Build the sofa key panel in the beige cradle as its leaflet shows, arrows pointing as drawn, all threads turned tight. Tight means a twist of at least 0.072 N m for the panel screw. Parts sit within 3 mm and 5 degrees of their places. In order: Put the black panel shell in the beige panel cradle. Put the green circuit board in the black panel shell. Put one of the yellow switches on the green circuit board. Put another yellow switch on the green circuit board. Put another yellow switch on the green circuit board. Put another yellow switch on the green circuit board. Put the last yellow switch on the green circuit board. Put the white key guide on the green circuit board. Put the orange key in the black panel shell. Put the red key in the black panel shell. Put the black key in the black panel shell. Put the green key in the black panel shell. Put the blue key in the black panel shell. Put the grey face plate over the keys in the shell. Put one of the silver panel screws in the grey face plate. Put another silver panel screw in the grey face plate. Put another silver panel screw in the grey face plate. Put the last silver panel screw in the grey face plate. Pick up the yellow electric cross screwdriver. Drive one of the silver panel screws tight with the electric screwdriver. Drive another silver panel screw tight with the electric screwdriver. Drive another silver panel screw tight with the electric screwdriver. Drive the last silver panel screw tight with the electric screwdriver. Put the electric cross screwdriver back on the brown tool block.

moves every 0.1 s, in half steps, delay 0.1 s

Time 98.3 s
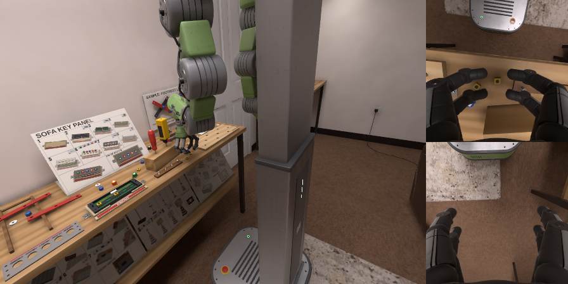C525 R594658506501600500422501563126t518426647i518574647m482574647r482426647e550555459 L458612471508599494445500416027t518522631i518478631m482478631r482522630e490547397

L508508493
hold
hold
L504522497500496500500t500497500i500501500m500501500r500499500
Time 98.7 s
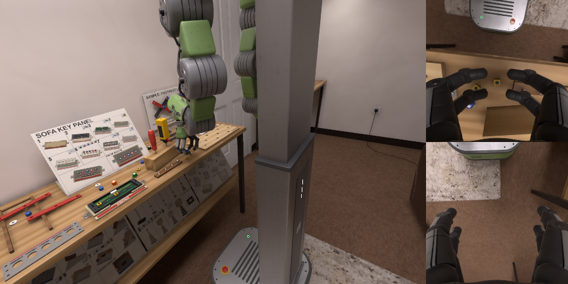C525 R594658506501600500422501563126t518426647i518574647m482574647r482426647e550555459 L458613470508599494445500416027t518522631i518478631m482478631r482522630e490547397

L501540498500494500500i500502499m500502499
L501546498500494500500t500497499i500504499m500504499r500497499
L503540499t500501500i500501500m500501500r500499500
L506534496t500499499i500503499m500502499r500497499
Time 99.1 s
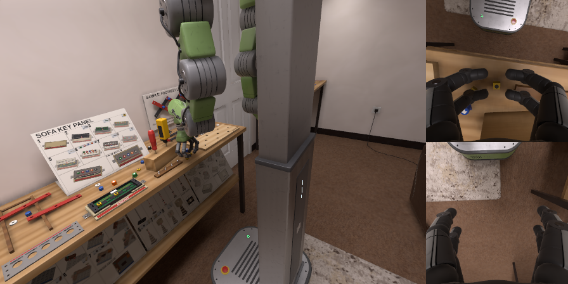C525 R594658506501600500422501563126t518426647i518574647m482574647r482426647e550555459 L458620471509599494448500415022t518519630i518480630m482480630r482521630e490549398

L504524495m500502499
L504514495t500499500i500500501m500501500r500499500
Li500502500m500502500r500498500
Li500499501m500499501r500500501
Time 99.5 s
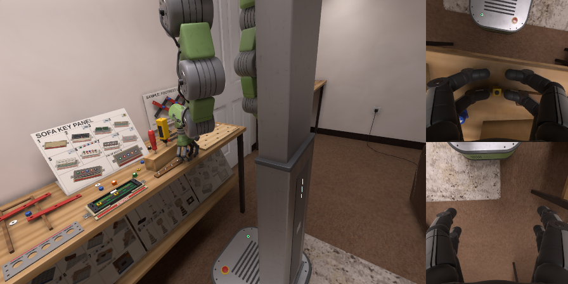C525 R594658506501600500422501563126t518426647i518574647m482574647r482426647e550555459 L458624471509599494448500415020t518519630i518482630m482482630r482519630e489549398

Lt500498501i500502500m500501501r500498501
Lt500496501i500505501m500504501r500496501
Lt500495500i500505500r500495500
Lt500496500i500505500m500505500r500495500
Lt500496500i500504500m500505500r500495500
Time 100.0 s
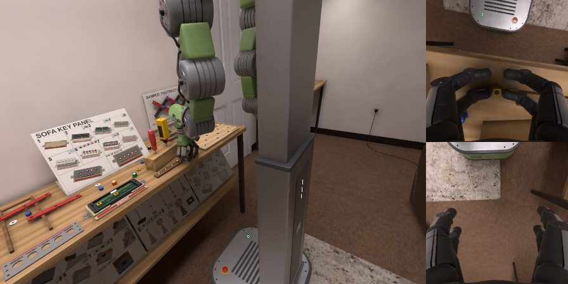C525 R594658506501600500422501563126t518426647i518574647m482574647r482426647e550555459 L457624471509599494448500415012t518515631i518486631m482485631r482515631e489549398

Li500503500
Lt500501499i500502499m500501499r500498499
Lt500501499i500502498m500503498r500497498
Lt500501499i500502498
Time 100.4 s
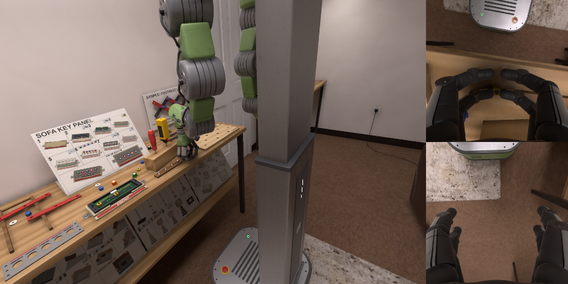C525 R594658506501600500422501563126t518426647i518574647m482574647r482426647e550555459 L458623471509599495448500415007t518513630i518490630m482487630r482512630e490549398

hold
hold
L506492496
L504476495
Re502502490 L500460491500498500500e468478554
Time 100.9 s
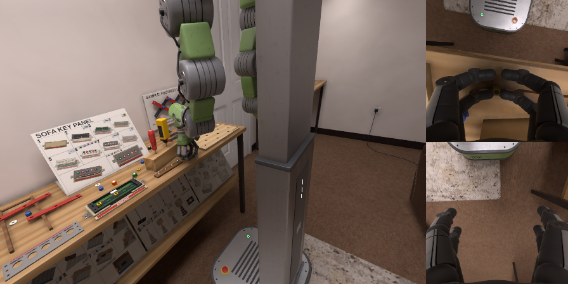C525 R594658506501600500422501563126t518426647i518574647m482574647r482426647e550555459 L458621471509599494448500415006t518513630i518491629m482487630r482512630e490549398

L493452481500494500500
L474456457500482500500
L451468431500468500500
L439486409500460500500
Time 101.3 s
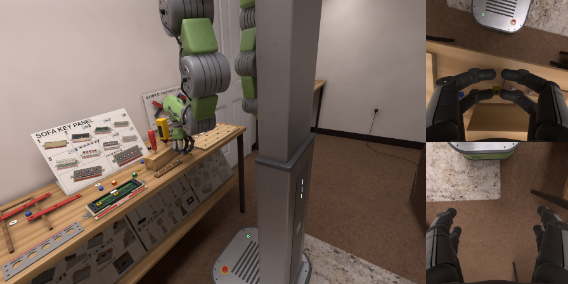C525 R594658506500600500422501563126t518426647i518574647m482574647r482426647e550555459 L451610463509599497460501408006t518513630i518491629m482487630r482512630e491546392

L433500398498458499500
L427504395498456499500
L427504397497456501500
L427504397497456501500
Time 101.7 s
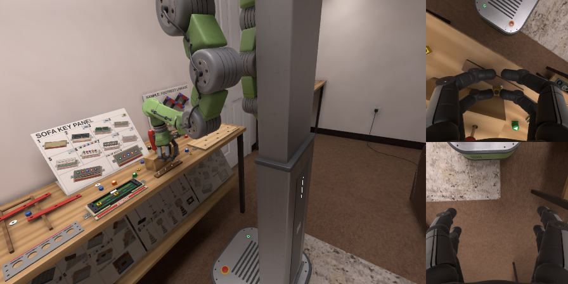C525 R594658506501600500422501563126t518426647i518574647m482574647r482426647e550555458 L437609446511599500486501401006t518513630i518491629m482487630r482512630e494546387

L424504398497456501500
L419502398497456501500
L419500400499456502500
L419500400499456502500
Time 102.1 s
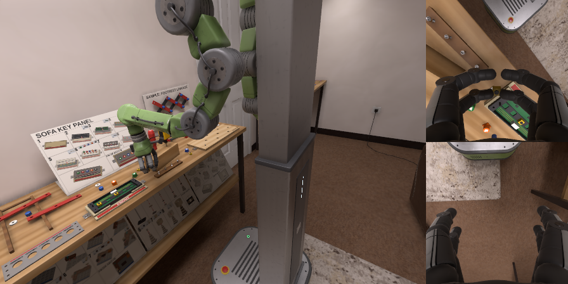C525 R594658506500600500422501563126t518426647i518574647m482574647r482426647e550555459 L418608424511599503522501402006t518513630i518491629m482487630r482512630e491546388

L416500401499454502500
L416502401497454501500
L417502404497456501500
L417502408497458501500
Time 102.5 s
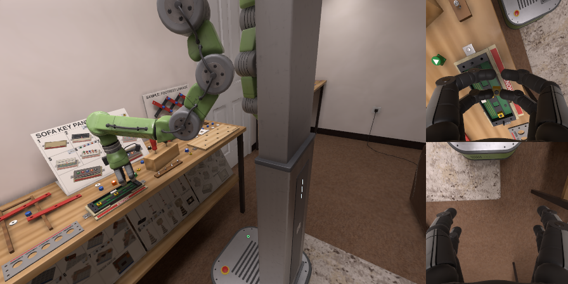C525 R594658506501600500422501563126t518426647i518574647m482574647r482426647e550555459 L403608407510599506549500413006t518513630i518491629m482487630r482512630e483546388

L421506419500460500500
L431512445500464500500
L446518475499468502500
L480520510497476501500
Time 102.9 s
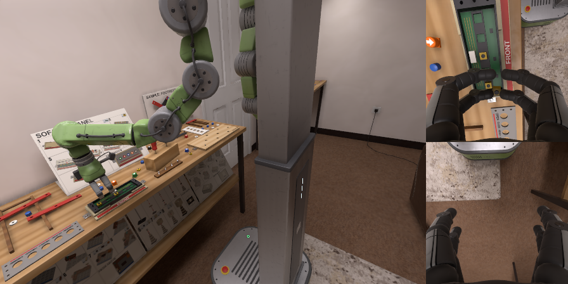C525 R594657506501600500422501563126t518426647i518574647m482574647r482426647e550555459 L384610393508599509573500432006t518513630i518491629m482487630r482512630e464544385

L510518536499484502500
L524512538499492502500
L524510524
L515506511
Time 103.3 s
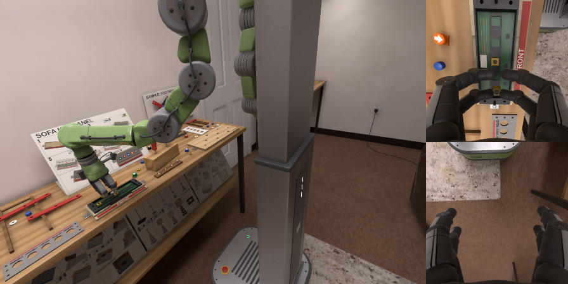C525 R594658506501600500422501563126t518426647i518574647m482574647r482426647e550555458 L386613401507599508578500438006t518513630i518491629m482487630r482512630e467546387

L509506504
hold
hold
hold
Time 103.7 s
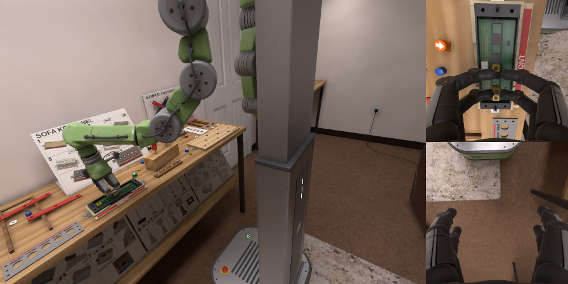C525 R594657506501600500422501563126t518426647i518574647m482574647r482426647e550555458 L387613402507599508578500438006t518513630i518491629m482487630r482512630e467546388

hold
hold
hold
hold
L506502496
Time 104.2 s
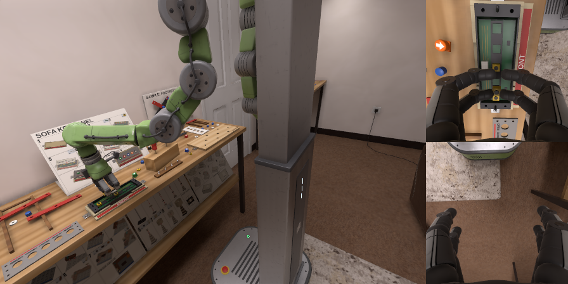C525 R594658506501600500422501563126t518426647i518574647m482574647r482426647e550555458 L387613402507599508578500438006t518513630i518491629m482487630r482512630e467546388

hold
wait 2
L504512495
L504524495500498500500
L504526495
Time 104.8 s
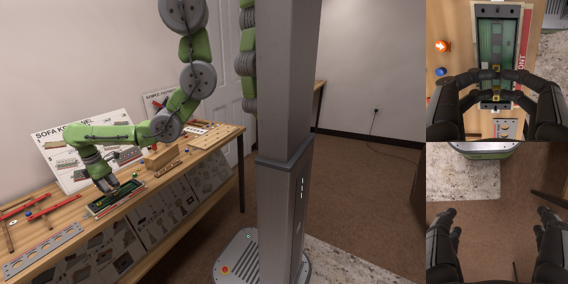C525 R594658506501600500422501563126t518426647i518574647m482574647r482426647e550555458 L387614402507599508578500438006t518513630i518491629m482487630r482512630e467546388

L506522496
L506518496
L506514496
L507512494
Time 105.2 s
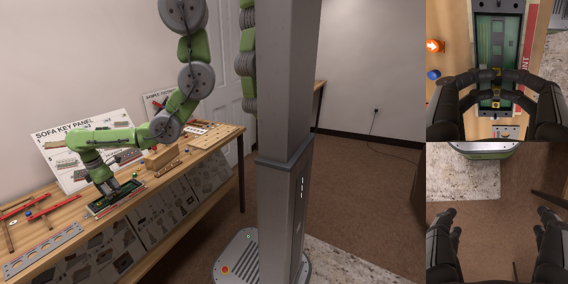C525 R594658506501600500422501563126t518426647i518574647m482574647r482426647e550555458 L387619402507599508579500438006t518513630i518491629m482487630r482512630e467547388

L507510494
L505508494
hold
Lt500501500i500498501m500501499r500500499
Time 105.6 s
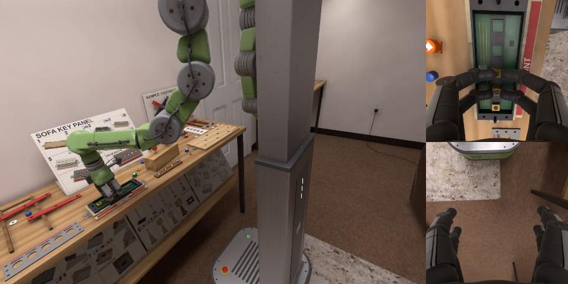C525 R594658506501600500422501563126t518426647i518574647m482574647r482426647e550555458 L387620402507599508579500438006t518513630i518491629m482487630r482512630e467547388

Lt500503501i500494502m500498500r500503500
Lt500504501i500492502m500495501r500505501
Lt500504501m500495501r500505501
hold
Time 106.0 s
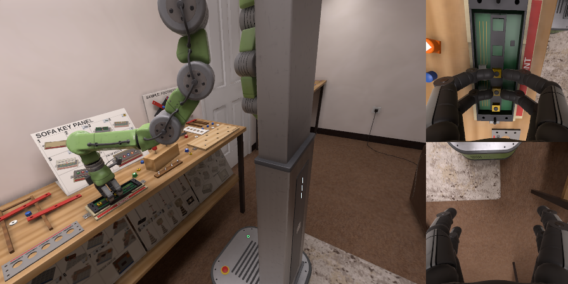C525 R594658506501600500422501563126t518426647i518574647m482574647r482426647e550555458 L387620402507599508579500438014t518516630i518485631m482485630r482515630e467547388

hold
Lr500502500
hold
hold
Lr500502501
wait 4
L504502495
hold
hold
hold
L504486495
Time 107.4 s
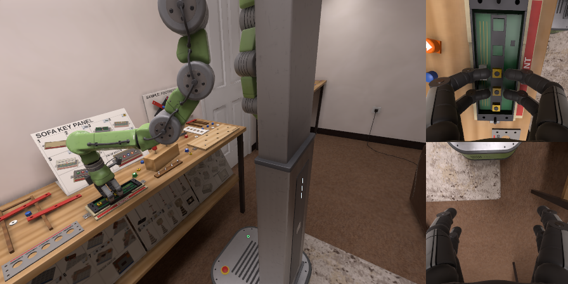C525 R594658506501600500422501563126t518426647i518574647m482574647r482426647e550555458 L387620402507599508579500438019t518518631i518483631m482482631r482518631e467547388

L504470495500502500500t500502500i500497500m500497500r500503501
L504466500500508500500t500504500i500495500m500496500r500504500
L509474504500518500500
L513482510500538500500
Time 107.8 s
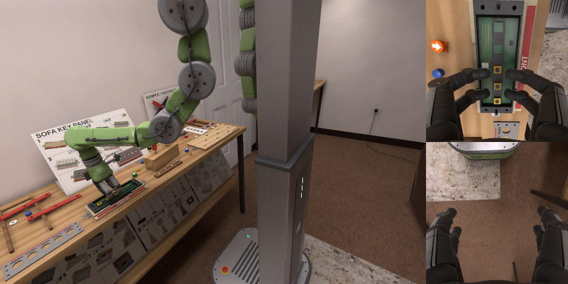C525 R594658506501600500422501563126t518426647i518574647m482574647r482426647e550555458 L387615403507599508577500436022t518519631i518481631m482481631r482520631e467546388

Re502502490 L515492516500556500500e433468526
L517500521499566497500
L521506521499570497500
L527512522499570497500
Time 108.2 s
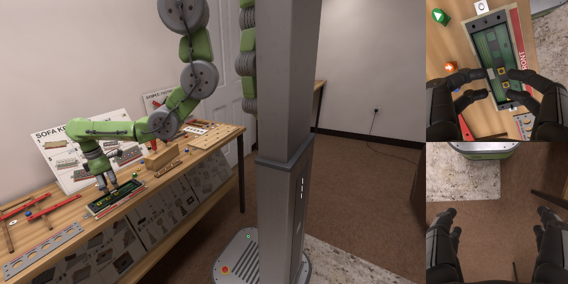C525 R594658506501600500422501563126t518426647i518574647m482574647r482426647e550556458 L387611408508600504543500410028t518522631i518478631m482479631r482522631e466543390

L530514521501570498500
L533518520500570496500
L535520519500570496500
L535522519500570496500
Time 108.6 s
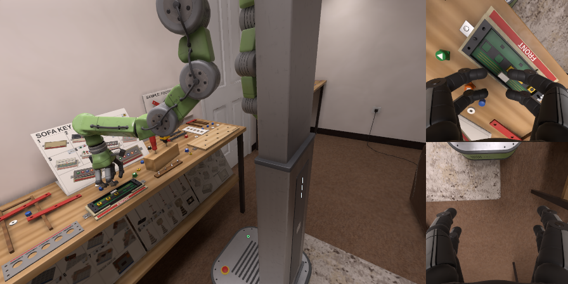C525 R594658506501600500422501563126t518426647i518574647m482574647r482426647e550556458 L387610414508600499492500400028t518522631i518478631m482479631r482522631e465541393

L539526516500570496500
L540526514500570496500
L542528513501570494500
L542530513501570494500
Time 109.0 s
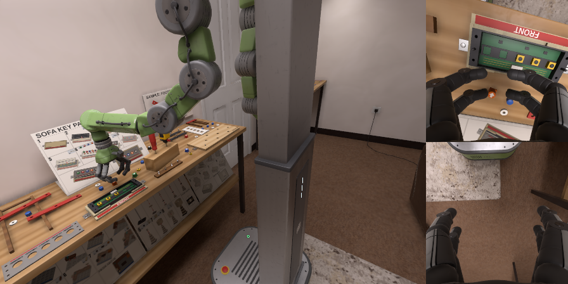C525 R594658506501600500422501563126t518426647i518574647m482574647r482426647e550556458 L388610420506600496449500414028t518522631i518478631m482479631r482522631e466541395

L543532511501570494500
L544534510501570494500
L547534509501570494500
L548536507502570492500
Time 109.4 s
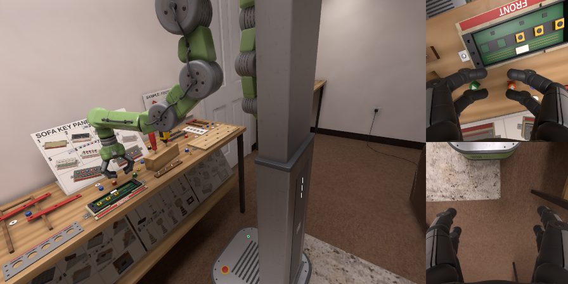C525 R594658506501600500422501563126t518426647i518574647m482574647r482426647e550556458 L388610427502600495410500457028t518522631i518478631m482479631r482522631e467540397

L549536508500570491500
L548536507500570491500
L550540506500570491500
L552542502500570491500
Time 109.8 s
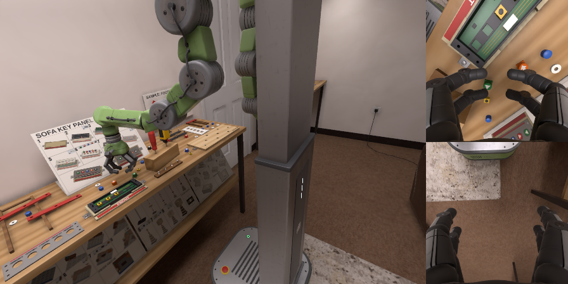C525 R594658506501600500422501563126t518426647i518574647m482574647r482426647e550556458 L389610433500600496400501508028t518522631i518478631m482479631r482522631e467539399

L553544500501570489500
Re502502490 L554546499501570489500e449484538
L556548498499570488500
L562552496499570488500
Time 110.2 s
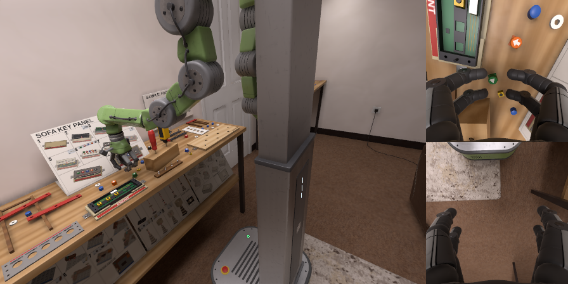C525 R594658506501600500422501563126t518426647i518574647m482574647r482426647e550556458 L389611438499600497414501551028t518522631i518478631m482479631r482522631e466537400

L560550495499570488500
L560550495497570488500
L560548495497570488500
L562550491497566488500
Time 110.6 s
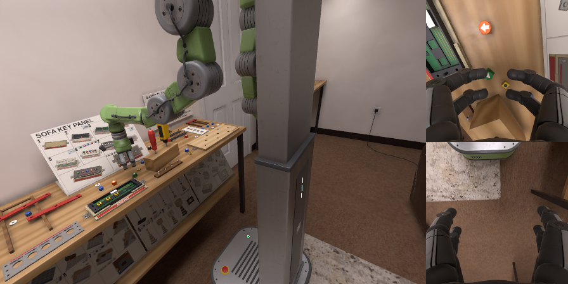C525 R594658506501600500422501563126t518426647i518574647m482574647r482426647e550556458 L389611446499600499457501590028t518522631i518478631m482479631r482522631e464535403

L558546489498562490500
L558546485498554490500
L559544481495542491500
L559542483495526491500
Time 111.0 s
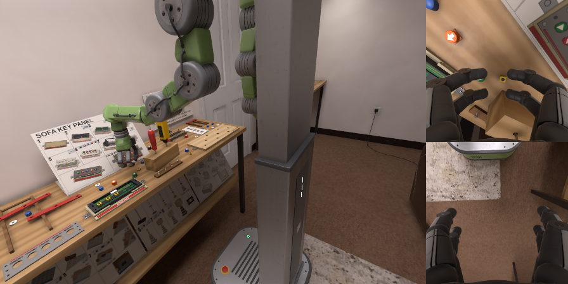C525 R594658506501600500422501563126t518426647i518574647m482574647r482426647e550556458 L389612451500600500499500600028t518522631i518478631m482479631r482522631e462534406

L559544483497512492500
L558542476497504492500
hold
hold
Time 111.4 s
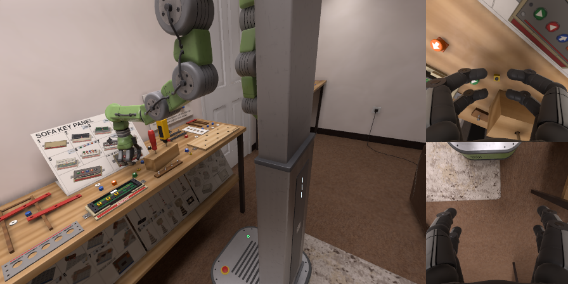C525 R594658506501600500422501563126t518426647i518574647m482574647r482426647e550556458 L389613455500600500508500600028t518522631i518478631m482479631r482522631e461533407

L556540460494500493500
hold
L560548462t500497500i500503500m500502500r500497500
L561564460t500496499i500504498m500504498r500496498
L560578457t500498500i500503500m500502500r500497500
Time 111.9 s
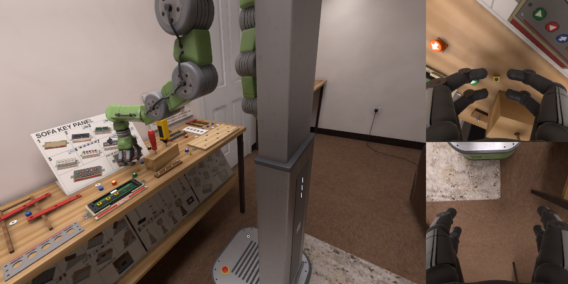C525 R594658506501600500422501563126t518426647i518574647m482574647r482426647e550556458 L390615454500600500508500600024t518520631i518480631m482480631r482521631e461534408

L557580458t500498499i500502499m500502499r500498499
L556574460i500502499m500502499r500498499
L556566460t500501500i500500501m500500501r500500501
L559558459t500501501i500499501m500499501r500500501
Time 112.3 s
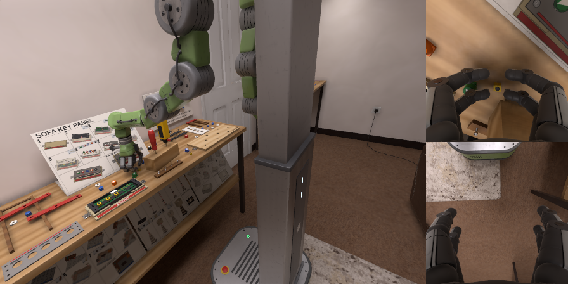C525 R594658506501600500422501563126t518426647i518574647m482574647r482426647e550556458 L389623454500600500508500600020t518518630i518482630m482482630r482518630e459536409

L561546460i500499501
Lt500495500i500505500m500503501r500495500
Lm500505502
Lt500495500i500505500m500507502r500495500
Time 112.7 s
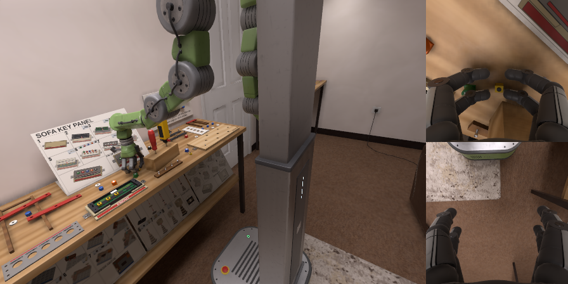C525 R595658506500600500422500563126t518426647i518574647m482574647r482426647e550556458 L391624453501600497508503600018t518517631i518483631m482483628r482517631e459536409

L548542467t500497501i500505500m500503503r500495500
Lt500497500i500504500m500501503r500496500
Lt500497500m500501503
Lt500503501i500501500m500501500r500499500
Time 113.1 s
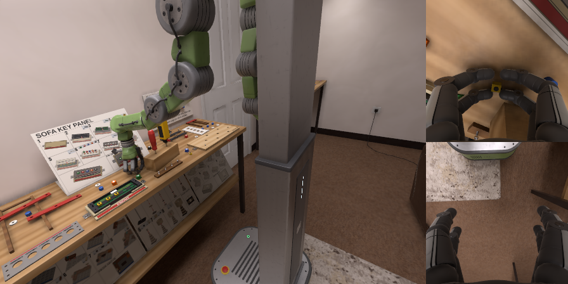C525 R594658506501600500422501563126t518426647i518574647m482574647r482426647e550556458 L391626453501600498508502600006t518511630i518489630m482486631r482511631e459536409

Lt500500499i500503498m500505498r500496498
Li500503498
Lt500498499i500503499
Lt500500501i500500501m500500501r500501501
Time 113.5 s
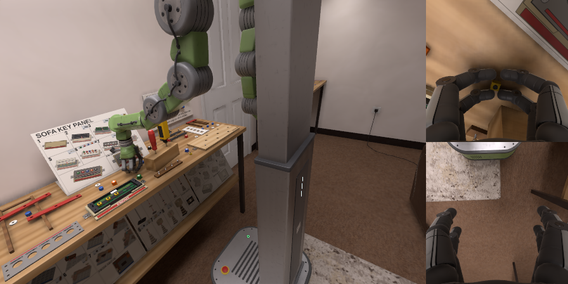C525 R594658506501600500422501563126t518426647i518574647m482574647r482426647e550556458 L389625454500600500508500600003t518511629i518492629m482490629r482508629e459536409

Lt500499500i500501500m500501500r500499500
Lt500500501i500498501m500499501r500503501
Lt500499501i500498501r500502501
Lm500499501
L564536457
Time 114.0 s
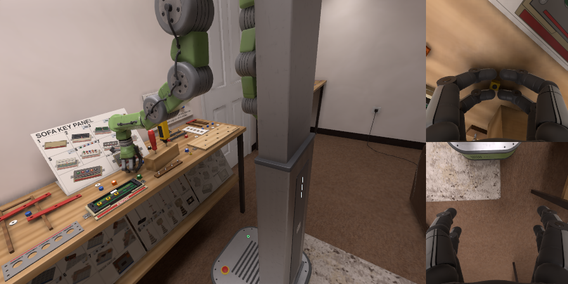C525 R594658506501600500422501563126t518426647i518574647m482574647r482426647e550556458 L389625454500600500508500600004t518511630i518491630m482490630r482509630e459536409

hold
L564538457
L563538459
hold
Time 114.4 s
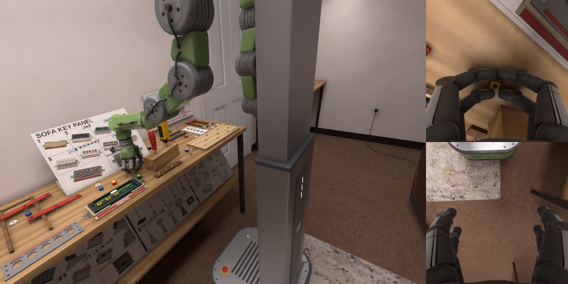C525 R594658506501600500422501563126t518426647i518574647m482574647r482426647e550556458 L389624454500600500508500600004t518510631i518490630m482489631r482510630e459536408

Lt500503500i500497500m500498500r500503500
Lt500508500i500491500m500492500r500509500
Lt500508500m500492500
hold
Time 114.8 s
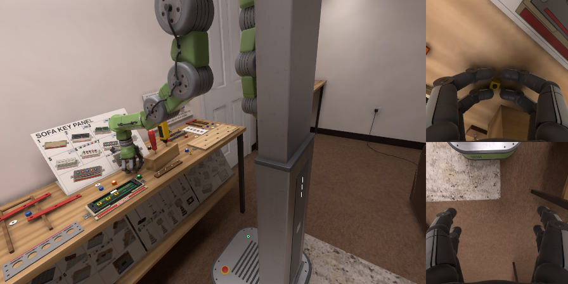C525 R594658506501600500422501563126t518426647i518574647m482574647r482426647e550556458 L389625454500600500508500600016t518517631i518484630m482484631r482516630e459537409

hold
hold
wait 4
L562522458
L562506458t500502500i500498500m500498500r500502500
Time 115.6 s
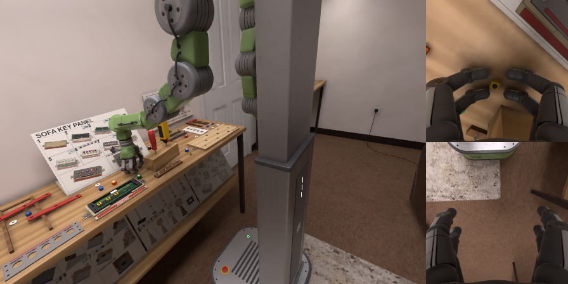C525 R594658506501600500422501563126t518426647i518574647m482574647r482426647e550556458 L389625454500600500508500600021t518519631i518481630m482481631r482519630e459537409

L561498460t500503500i500497500m500497500r500503500
L561498460493500490500m500497500
L561506460
L561518460
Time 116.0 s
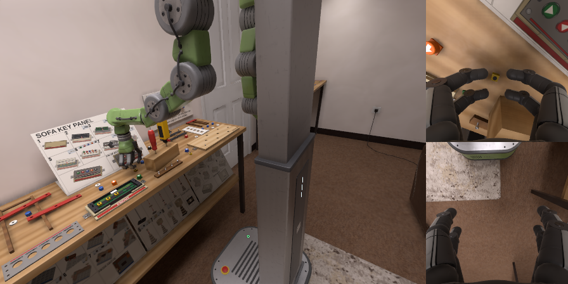C525 R594658506501600500422501563126t518426647i518574647m482574647r482426647e550556458 L389616454500600500508500600026t518521631i518479630m482479631r482521630e461535408

hold
L558538461
hold
hold
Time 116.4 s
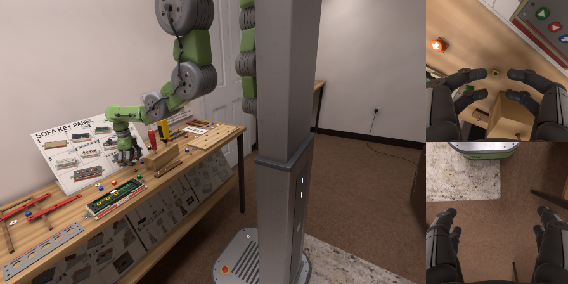C525 R594658506501600500422501563126t518426647i518574647m482574647r482426647e550556458 L389613454500600499508501600027t518522631i518478630m482478631r482522630e461534408

L558548461496512498500t500497500i500503500m500503500r500497500
L556554460496522503500t500496499i500503499m500503499r500497499
L556562460497528505500t500498500i500502500m500502500r500498500
L554566461499530506500t500499499i500502499m500502499r500498499
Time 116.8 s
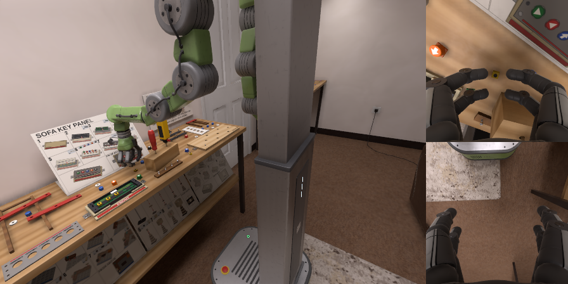C525 R594658506501600500422501563126t518426647i518574647m482574647r482426647e550556458 L389614454496600500516500599023t518519631i518480630m482480631r482520630e463535407

L556568460499528506500t500499499i500502499m500502499r500498499
L554566459500524504500t500501500i500501500m500501500r500499500
L557566458498518499500t500501501i500500501m500500501r500500501
L559566459495512496500i500499501m500499501r500501501
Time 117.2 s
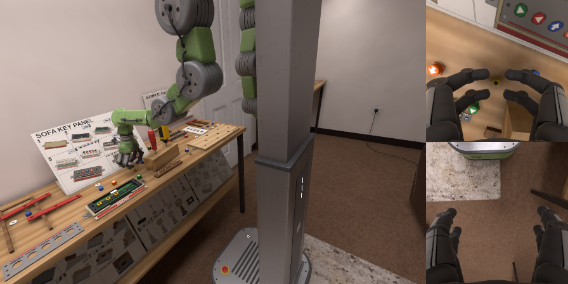C525 R594658506501600500422501563126t518426647i518574647m482574647r482426647e550556458 L387617455485599506536500593020t518518630i518482629m482482630r482518629e467538404

L559562459
hold
hold
hold
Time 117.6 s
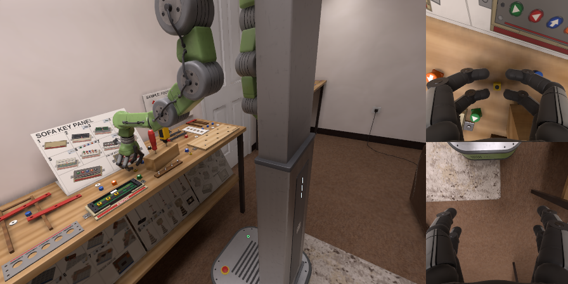C525 R594658506501600500422501563126t518426647i518574647m482574647r482426647e550556458 L386619455483598507541500591022t518519631i518481630m482481631r482519630e468539403

L563554459494500489500
hold
L565564455
L566576453
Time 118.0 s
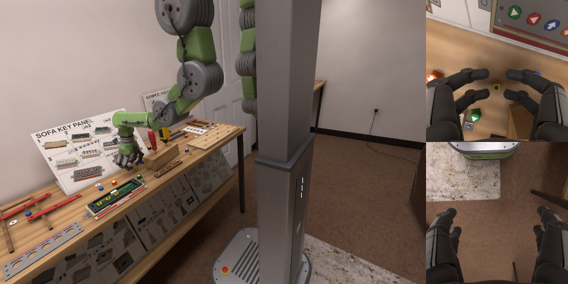C525 R594658506501600500422501563126t518426647i518574647m482574647r482426647e550556458 L386619455483598508541500591022t518519631i518481630m482481631r482519630e468539403

L568582454
L565576455
L567570456
hold
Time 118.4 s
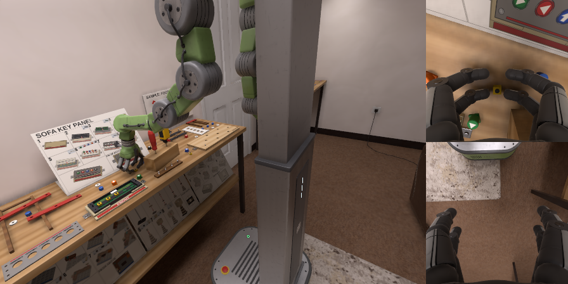C525 R594658506501600500422501563126t518426647i518574647m482574647r482426647e550556458 L386623455483598508541500591022t518519631i518481630m482481631r482519630e467540404

hold
hold
Lt500494500i500505500m500505500r500495500
hold
Lm500505500
